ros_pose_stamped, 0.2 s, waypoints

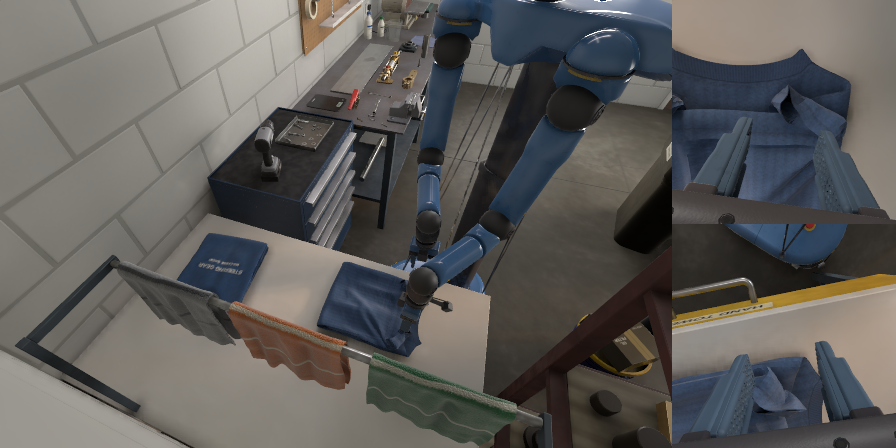R 341 126 913, -5 6 -100, -65 76 8, 53. L 518 275 925, 3 -3 -100, 83 56 1, 53. Base. Camera 934 601 1902, -31 -60 -74, -88 48 -2
right_pose: {position: {x: 0.3414, y: 0.1256, z: 0.9135}, orientation: {x: 0.346, y: -0.937, z: -0.039, w: 0.013}}
right_gripper: {position: 0.0528}
left_pose: {position: {x: 0.5177, y: 0.2750, z: 0.9245}, orientation: {x: 0.466, y: 0.884, z: -0.006, w: 0.018}}
left_gripper: {position: 0.0533}
base: {forward: 0.0000, left: 0.0000, turn_left: 0.000}

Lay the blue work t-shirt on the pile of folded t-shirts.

right_pose: {position: {x: 0.3349, y: 0.1177, z: 0.9115}, orientation: {x: 0.342, y: -0.938, z: -0.050, w: 0.017}}
left_pose: {position: {x: 0.5093, y: 0.2637, z: 0.9225}, orientation: {x: 0.596, y: 0.803, z: 0.000, w: -0.003}}
base: {forward: 0.0002, left: -0.0002, turn_left: 0.000}
